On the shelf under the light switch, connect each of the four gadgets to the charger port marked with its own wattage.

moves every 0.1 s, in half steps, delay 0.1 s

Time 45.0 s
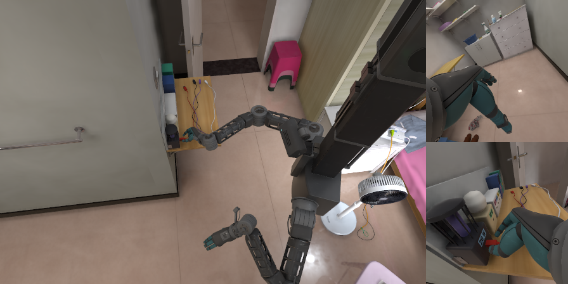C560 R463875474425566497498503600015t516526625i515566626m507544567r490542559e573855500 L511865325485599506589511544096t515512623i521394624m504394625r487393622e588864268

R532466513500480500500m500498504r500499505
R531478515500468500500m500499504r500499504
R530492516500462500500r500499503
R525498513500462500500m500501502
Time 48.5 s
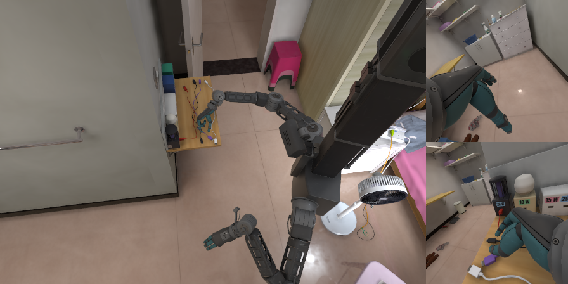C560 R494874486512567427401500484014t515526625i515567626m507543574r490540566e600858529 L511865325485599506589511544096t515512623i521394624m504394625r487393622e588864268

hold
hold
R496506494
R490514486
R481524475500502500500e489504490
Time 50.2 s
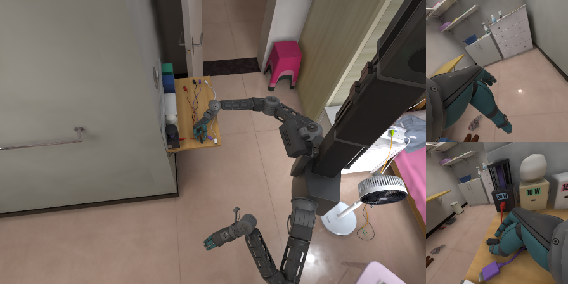C560 R487886478510567426401500487013t515527625i515566626m507543574r490540566e596862525 L511865326485599506589511544096t515512623i521394624m504394625r487393622e588864268

Rt500506500i501494500
Rt499506500i501494500
Rt499503499i500497499
Rt499508498i501492498
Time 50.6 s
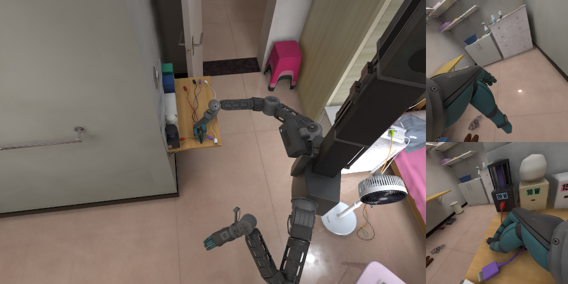C560 R487886478510567426401500487004t516533626i516560626m507543574r490540566e596862525 L511865326485599506589511544096t515512623i521394624m504394625r487393622e588864268

Rt500513496i502488496m500500497r500500497
Rt500515496i502486496
Rt500515495i502486495m500500497r500500497
Rt500514496i502487496m500500497r500500497
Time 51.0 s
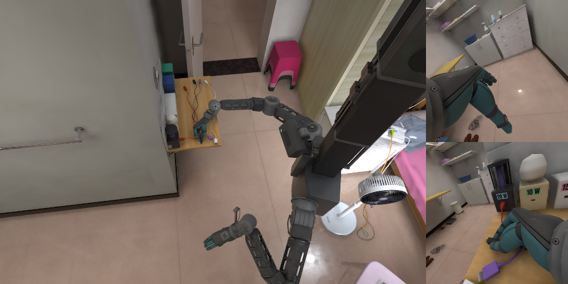C560 R487886478510567426401500487002t516534625i516558626m507543571r490541563e596862525 L511865326485599506589511544096t515512623i521394624m504394625r487393622e588864268

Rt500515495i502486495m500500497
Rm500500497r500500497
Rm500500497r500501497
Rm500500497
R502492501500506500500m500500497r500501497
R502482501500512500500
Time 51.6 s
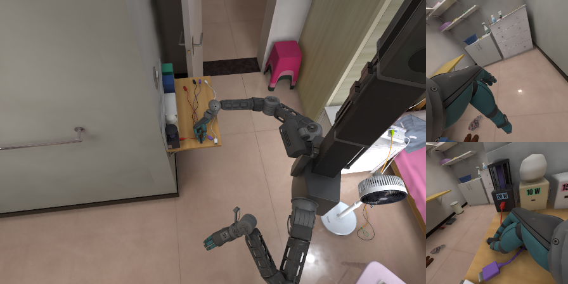C560 R487886478510567426401500487002t516534625i516558626m507544566r490542558e596862525 L511865326485599506589511544096t515512623i521394624m504394625r487393622e588864268

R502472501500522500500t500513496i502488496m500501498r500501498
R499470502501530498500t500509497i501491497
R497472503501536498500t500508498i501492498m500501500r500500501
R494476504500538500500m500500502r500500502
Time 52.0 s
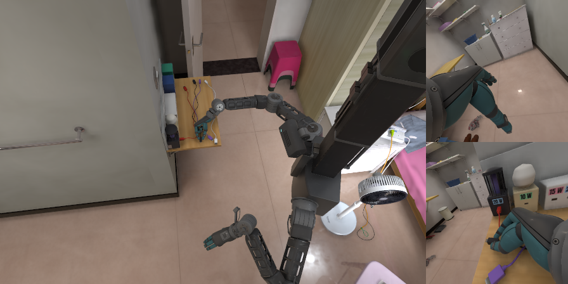C560 R487881478498567426400501504003t515534625i516558626m507545564r490543556e600860528 L511865326485599506589511544096t515512623i521394624m504394625r487393622e588864268

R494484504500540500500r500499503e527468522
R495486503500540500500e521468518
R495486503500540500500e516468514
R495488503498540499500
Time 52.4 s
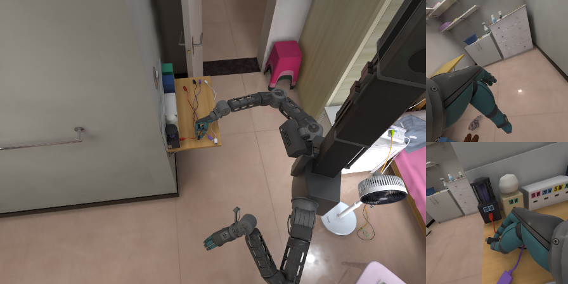C560 R485877479478567429405501531003t515534625i516559626m507545566r490542559e605854533 L511865326485599506589511544096t515512623i521394624m504394625r487393622e588864268

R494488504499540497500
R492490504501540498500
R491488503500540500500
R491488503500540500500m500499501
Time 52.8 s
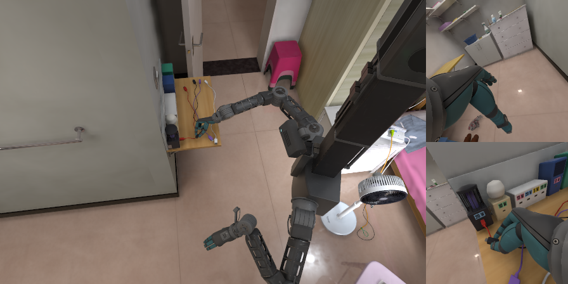C560 R484875480460567438417502556003t515534625i516559626m507545566r490541559e606851534 L511865326485599506589511544096t515512623i521394624m504394625r487393622e588864268

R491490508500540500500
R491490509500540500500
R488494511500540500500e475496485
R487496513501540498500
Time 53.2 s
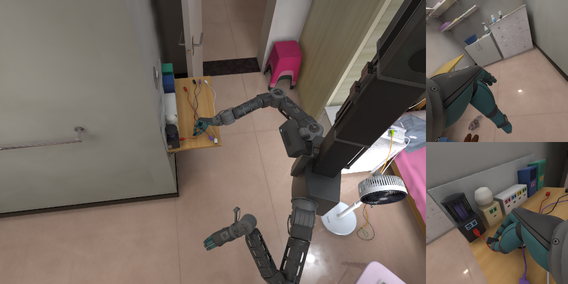C560 R481873482444567451435502576003t515534625i516559626m507544567r490541559e603851532 L511865325485599506589511544096t515512623i521394624m504394625r487393622e588864268

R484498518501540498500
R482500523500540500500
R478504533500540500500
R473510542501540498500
